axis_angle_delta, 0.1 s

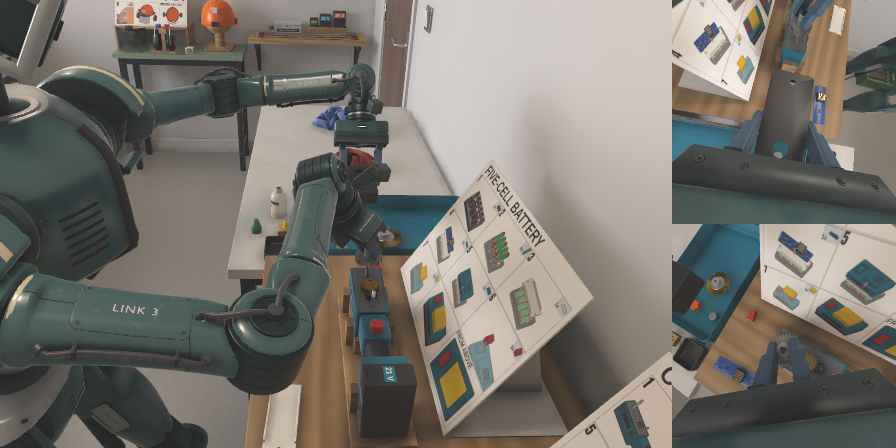R 505 155 1008, 43 36 -83, 64 -76 1, 17. L 507 368 1037, -1 -57 -82, -100 0 0, 57. Base. Camera 390 -604 1511, 6 86 -51, 100 -5 4

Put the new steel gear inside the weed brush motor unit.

right position: 0.0 0.0 -1.0; gripper: 0.0
left position: 0.0 0.0 0.0; gripper: 4.7
base: 0.0 0.0 0.0
